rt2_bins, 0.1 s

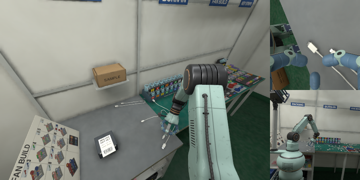R 298 -202 76, -27 46 -85, 41 -74 -53, 28, tips 0 -22 132, 19 11 133, -19 11 133. Base. Camera 50 169 731, 71 -38 -59, -47 -88 0

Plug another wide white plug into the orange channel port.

0 126 129 125 127 127 129 212 128 131 128 125 126 128 131 126 128 128 128 128
